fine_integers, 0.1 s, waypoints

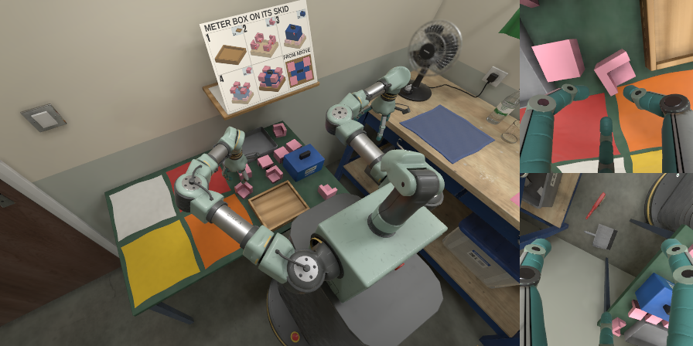R 421 -476 221, 0 0 -100, 0 100 0, 142, tips 0 -82 147, 71 41 147, -71 41 147. L 548 161 107, 0 0 -100, -96 -27 0, 49, tips 0 33 147, 28 -17 147, -28 -17 147. Base. Camera -45 387 993, 51 -29 -81, -50 -87 0
42088,-47635,22127,-6,-31397,-19,14210,0,-8181,14669,7069,4080,14675,-7069,4079,14675,54785,16085,10678,-25005,19012,22,4938,0,3287,14661,2810,-1652,14687,-2808,-1656,14687,0,0,0

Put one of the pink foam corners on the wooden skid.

42063,-47730,22115,-5,-31407,-14,14210,0,-8180,14669,7067,4079,14675,-7068,4079,14675,54812,16064,9633,-25005,19018,30,4980,0,3262,14665,2837,-1680,14696,-2835,-1683,14696,67,11,-7
